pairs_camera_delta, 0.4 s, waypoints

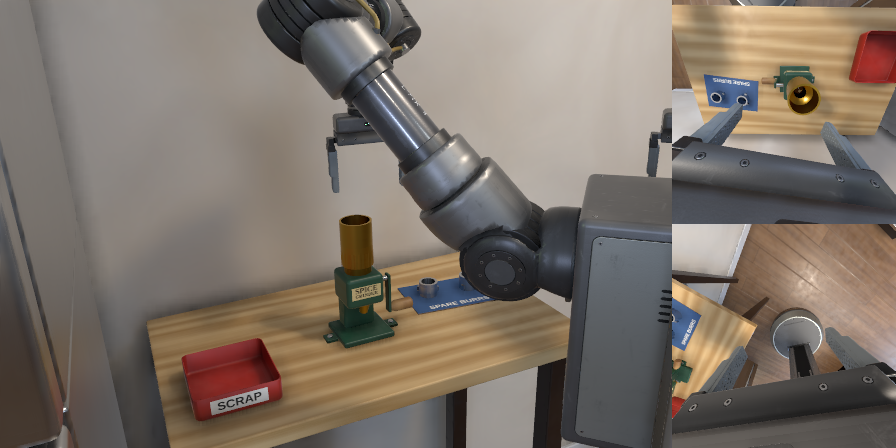R 583 -64 997, 6 94 35, 91 9 -40, 110. L 59 -75 1073, 6 94 35, -99 11 -12, 110. Camera 1436, -6 -94 -35

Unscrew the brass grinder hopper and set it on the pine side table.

R: position x=+1 y=+0 z=+0 rotation rx=+0.0 ry=+0.1 rz=+0.0 | L: position x=-22 y=+27 z=-9 rotation rx=+3.3 ry=+51.9 rz=+19.3 grip=-25
